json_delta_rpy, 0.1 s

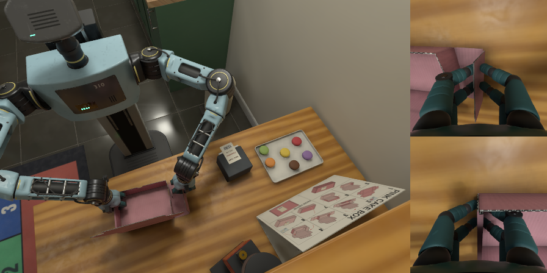R 424 -84 810, 0 0 -100, 10 100 0, 0, tips 19 -7 130, 19 10 130, -19 9 130, -19 -7 130. L 463 193 841, -1 -14 -99, 11 98 -14, 0, tips 19 9 129, 19 -7 129, -19 -9 128, -19 9 129. Base. Camera 731 173 1795, -43 18 -89, 37 93 2

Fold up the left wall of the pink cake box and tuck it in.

{"left": {"position": {"x": -0.3, "y": -0.4, "z": 2.0}, "rotation": {"roll": 0.2, "pitch": 0.0, "yaw": 0.0}}}
